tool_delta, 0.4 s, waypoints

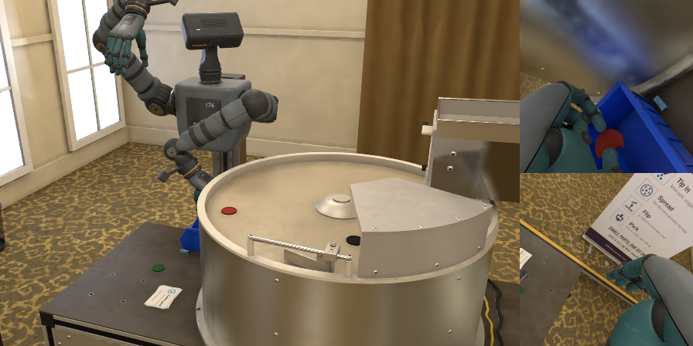R -339 233 1370, 0 100 0, -32 0 -95, 96, tips 15 -12 123, 21 106 124, 4 106 125, -13 107 122, -28 104 102. L -136 651 1307, 5 99 16, -93 -1 37, 11, tips 18 -28 107, 18 -64 108, 6 -44 65, -10 -42 58, -22 -41 53. Camera 1611, 0 37 93, 100 0 0

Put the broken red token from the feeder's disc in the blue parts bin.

R500500500500500500500 L503499531500500500489t501497498i501503499m500501500r500500500l501500500
